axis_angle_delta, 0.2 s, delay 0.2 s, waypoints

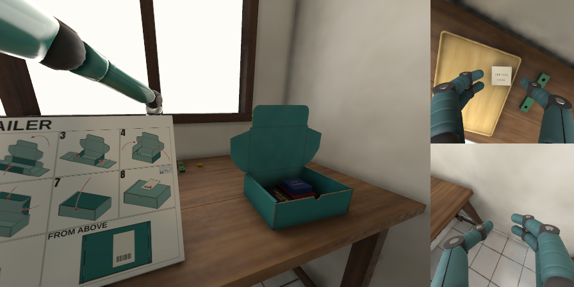R 589 -285 177, 78 0 -63, 1 -100 1, 30, tips 0 -24 145, 12 23 147, -12 23 147. L 419 710 83, 1 15 -99, 100 -6 0, 63, tips 0 41 145, 12 -40 146, -12 -40 146. Base. Head 46 14. Camera 174 67 283, 68 69 -24, 72 -70 0

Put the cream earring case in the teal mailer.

right position: 0.0 0.0 0.0; rotation: -0.28 -0.96 0.03 0.5; thumb: 0.0 0.0 0.0; index: 0.0 0.0 0.0; middle: 0.0 -0.1 0.0
left position: -0.1 -0.1 0.1; rotation: 0.95 -0.32 0.00 0.2; gripper: 6.4; thumb: 0.0 0.0 0.0; index: 0.0 0.0 0.0; middle: 0.0 0.0 0.0
base: 0.0 0.0 0.0
head: -0.1 0.0
